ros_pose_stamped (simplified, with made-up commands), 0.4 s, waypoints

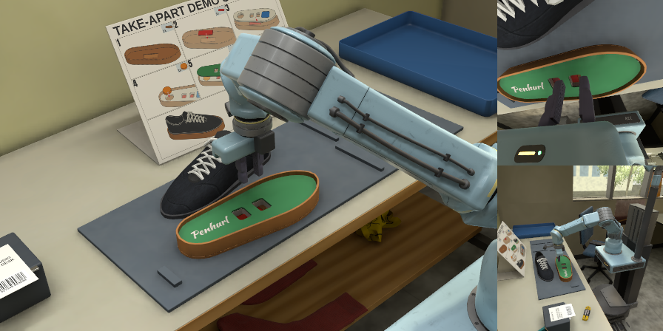R 560 95 85, 1 -1 -100, -5 -100 1, 23. Base. Camera -282 761 812, 66 -51 -56, -64 -77 -6
pose: {position: {x: 0.5603, y: 0.0951, z: 0.0847}, orientation: {x: 1.000, y: -0.025, z: 0.003, w: 0.005}}
gripper: {position: 0.0235}
base: {forward: 0.0000, left: 0.0000, turn_left: 0.000}

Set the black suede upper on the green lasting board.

pose: {position: {x: 0.6763, y: -0.0125, z: 0.1131}, orientation: {x: 0.998, y: 0.058, z: 0.001, w: 0.025}}
base: {forward: 0.0000, left: 0.0001, turn_left: 0.000}
